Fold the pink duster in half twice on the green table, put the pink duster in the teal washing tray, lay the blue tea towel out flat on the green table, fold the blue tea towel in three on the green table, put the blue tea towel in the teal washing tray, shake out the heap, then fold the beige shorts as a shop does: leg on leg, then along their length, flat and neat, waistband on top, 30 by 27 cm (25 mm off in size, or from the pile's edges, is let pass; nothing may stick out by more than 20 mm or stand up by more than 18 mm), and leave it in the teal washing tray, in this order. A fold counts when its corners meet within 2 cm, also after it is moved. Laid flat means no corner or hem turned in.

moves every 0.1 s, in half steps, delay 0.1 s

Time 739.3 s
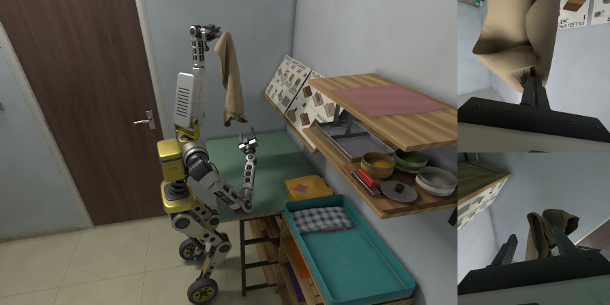C532 R519689607493461592412545512070e507737492 L497556621581509442559483579003e449622642

hold
hold
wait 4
R501498508500498500500
R502494519500496500497
R503490527500494500500
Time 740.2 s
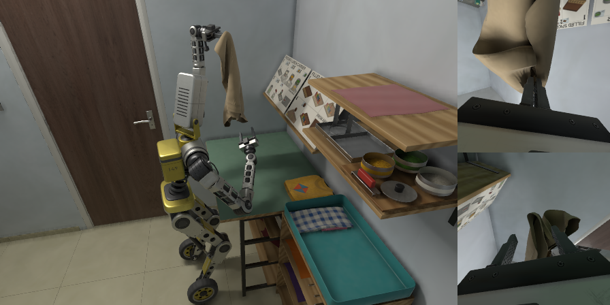C532 R519689608493461592412545512070e507737493 L497556621581509442559483579003e449622642

R502490534500492500500
R501488537500490500500
R500486539500488500497
R498486540500490500500
R495486539500490500500e511480541
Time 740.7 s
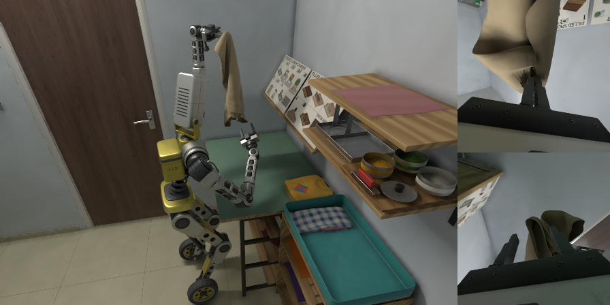C532 R520686617485461591411545504064e509734503 L497556621581509442559483579003e449622642

R494484537
R494484537500498500497
R494486535
R494488531
R495488524
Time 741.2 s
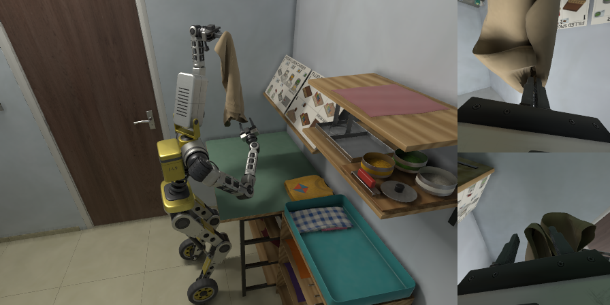C532 R518682628480461590411545500061e510730514 L497556621581509442559483579003e449622642

R496492517
R497496508
hold
hold
hold
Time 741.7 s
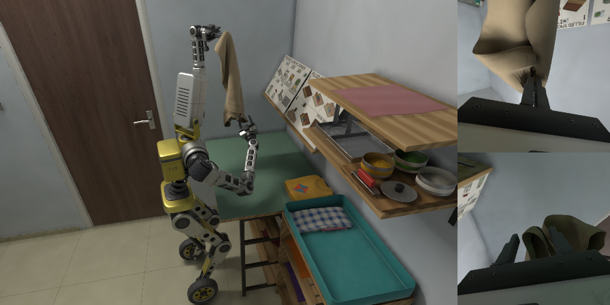C532 R517680632480461590411545500061e510728518 L497556621581509442559483579003e449622642

hold
R500500500500500500497
hold
R501500502500500500496
R502500504
R500500504500500500494
